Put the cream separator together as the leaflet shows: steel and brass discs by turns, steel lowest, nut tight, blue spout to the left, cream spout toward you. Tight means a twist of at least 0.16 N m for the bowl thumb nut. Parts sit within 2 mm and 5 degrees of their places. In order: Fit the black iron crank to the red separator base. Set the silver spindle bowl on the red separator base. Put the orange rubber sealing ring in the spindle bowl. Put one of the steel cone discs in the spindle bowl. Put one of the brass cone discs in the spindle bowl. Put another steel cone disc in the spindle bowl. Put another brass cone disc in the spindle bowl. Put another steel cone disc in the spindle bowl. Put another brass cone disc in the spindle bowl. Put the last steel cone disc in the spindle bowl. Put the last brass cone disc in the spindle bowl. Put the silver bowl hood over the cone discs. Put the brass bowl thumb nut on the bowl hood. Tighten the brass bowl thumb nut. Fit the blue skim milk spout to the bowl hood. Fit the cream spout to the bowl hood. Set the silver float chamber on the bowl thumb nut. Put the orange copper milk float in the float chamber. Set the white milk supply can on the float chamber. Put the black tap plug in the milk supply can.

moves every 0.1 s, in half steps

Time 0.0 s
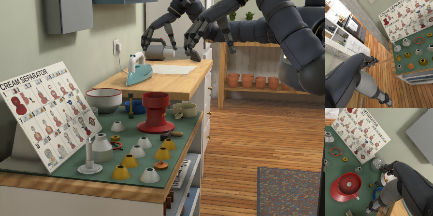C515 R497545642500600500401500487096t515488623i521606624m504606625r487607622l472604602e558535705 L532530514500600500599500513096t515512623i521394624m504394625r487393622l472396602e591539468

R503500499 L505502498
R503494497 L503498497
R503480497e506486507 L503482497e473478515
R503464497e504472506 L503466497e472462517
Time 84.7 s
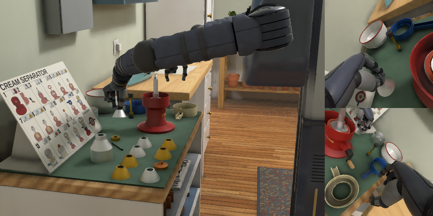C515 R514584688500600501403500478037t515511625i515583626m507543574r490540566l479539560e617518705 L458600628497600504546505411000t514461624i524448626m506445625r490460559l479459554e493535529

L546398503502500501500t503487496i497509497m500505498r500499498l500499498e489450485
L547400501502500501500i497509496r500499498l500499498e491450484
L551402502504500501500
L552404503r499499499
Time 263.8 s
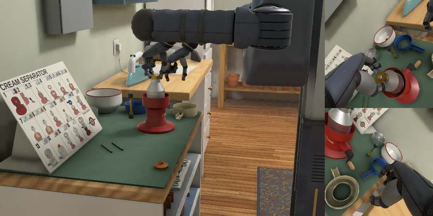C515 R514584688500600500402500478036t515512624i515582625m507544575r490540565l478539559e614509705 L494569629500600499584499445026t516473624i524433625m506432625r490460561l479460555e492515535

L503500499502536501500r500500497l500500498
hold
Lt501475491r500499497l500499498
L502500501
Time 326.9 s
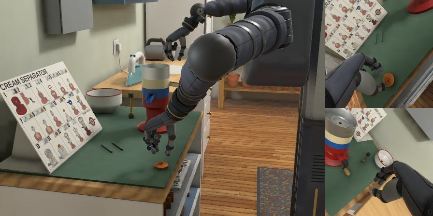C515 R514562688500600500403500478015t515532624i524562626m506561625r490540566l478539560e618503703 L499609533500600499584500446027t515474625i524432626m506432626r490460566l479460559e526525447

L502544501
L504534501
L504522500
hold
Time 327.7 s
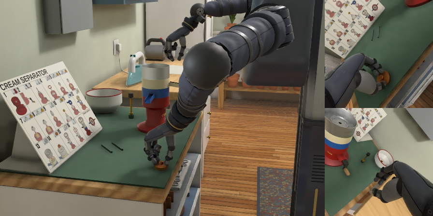C515 R514562688500600500403500478015t515532624i524562626m506561625r490540566l478539560e618503703 L499616533500600500584500447019t515470625i524436626m506435626r490460566l479460559e525529448

Lt500495500i500506500m500506500
Lt500495500i500506500m500506500
Lt500495500i500507500m500506500
Lt500497500i499507500m500506500
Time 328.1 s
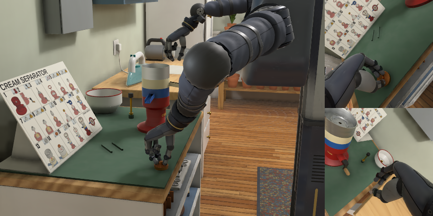C515 R514562688500600500403500478015t515532624i524562626m506561625r490540566l478539560e618503703 L499616533500600500584500446009t515466625i525442626m506441626r490460566l479460559e525529448

Lt500500499i499508499m500506499
Lm500506500
Lt500497499i499504498m500501499
Lt500491498i499504498m500501499r500500499
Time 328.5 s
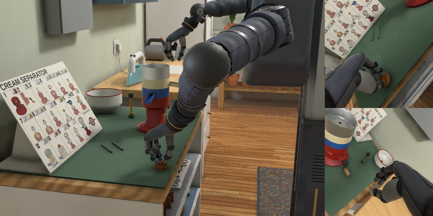C515 R514562688500600500403500478015t515532624i524562626m506561625r490540566l478539560e618503703 L499616534500600500584500446007t515468625i524446626m507445625r490460566l479460559e525529448

Lt501486496i499505498m500502498r500500497l500500498
Lt502484496i498507498m499504498
Lm499505498r500500497l501500497
R502502501 Lt502487496r500500497
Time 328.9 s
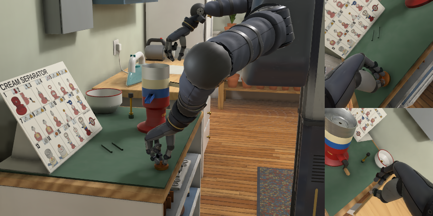C515 R514562688500600500403500478015t515532624i524562626m506561625r490540566l478539560e618503703 L499616533500600500584500446005t515465625i524445626m506445625r491460563l479460557e525529448

L503506499500500500500i498508497l501500498
Lr499500497l500500498
hold
L503504499r500500497l500500498
L501492498
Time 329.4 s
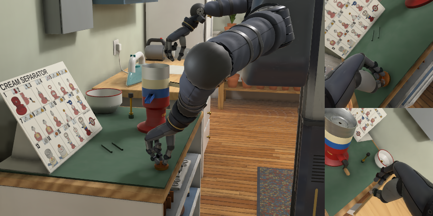C515 R514562688500600500403500478015t515532624i524562626m506561625r490540566l478539560e618503703 L499616533500600500584500446005t515465625i524446626m506445625r490460560l479460554e525529448

L500478504r500499497l500499498
L500458523
L502444546e456480530
L498436566r500499499l500499499e436480550
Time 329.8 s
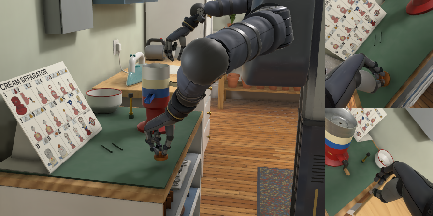C515 R514562688500600500403500478015t515532624i524562626m506561625r490540566l478539560e618503703 L499607538500600500585500447004t515465624i524446626m506445625r490459557l479459552e522526450

L496432582e422476564
L497430587
L497428587r499498499
L499430585
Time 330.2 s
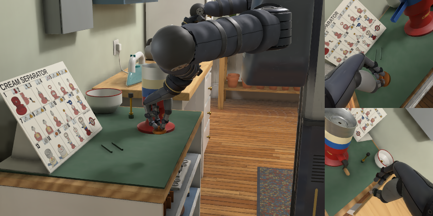C515 R514562688500600500403500478015t515532624i524562626m506561625r490540566l478539560e618503703 L497592556500600500584500447004t515465624i524446626m506445625r490458556l478458552e507521465

L499430585e440460588
L497430585e451454588
L495430586e460454587
L497430585e468454582
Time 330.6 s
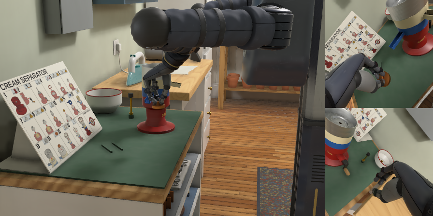C515 R514562688500600500403500478015t515532624i524562626m506561625r490540566l478539560e618503703 L496577574500600500584500447004t515465624i524446626m506445625r490457556l478458551e496512484

L497428585e477456583
L497428585e484456582
L497430585e490460577
L497430585502500501500e496462578
